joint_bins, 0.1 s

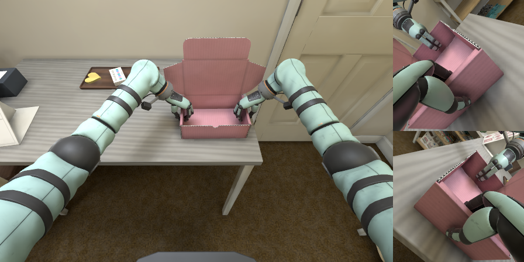R joints 61 28 -18 52 109 -108 -40, 603 -176 835, 0 -1 -100, -1 100 -1, 9, tips 13 28 105, 18 50 105, 4 50 105. L joints 66 17 -25 50 100 -97 -35, 602 49 835, 0 0 -100, 0 100 0, 8, tips 13 -29 104, 18 -50 105, 4 -50 105. Torso joints 218. Base. Head 0 43. Camera 157 -1 1333, 61 0 -79, 0 -100 0

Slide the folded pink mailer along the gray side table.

128 128 128 128 128 128 128 42 128 127 128 128 129 128 128 130 128 128 128 128 128 128 128 128 34 128 129 128 128 127 128 128 127 128 128 128 128 128 128 128
